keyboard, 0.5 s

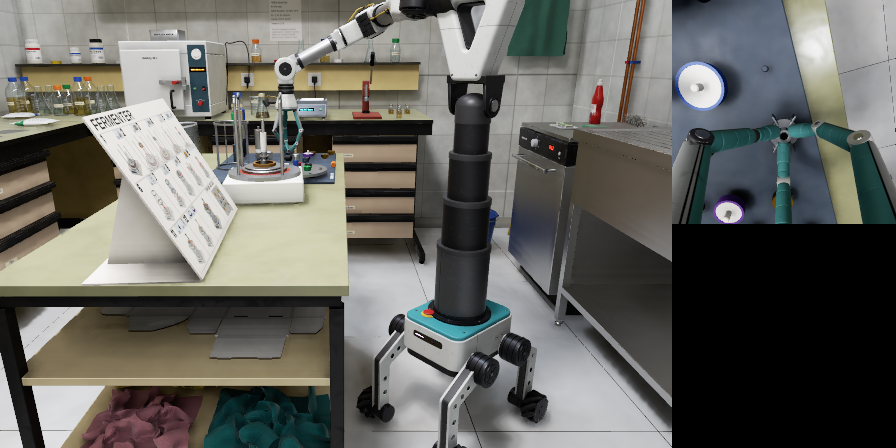R -184 307 1905, 0 100 0, 72 0 69, 10, tips 0 -11 197, 10 6 199, -10 5 198. Base. Camera 1157, 0 30 95, 100 0 0

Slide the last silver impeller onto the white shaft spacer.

> r55 s39 q1 x10 index -1 1 0 middle 1 0 0
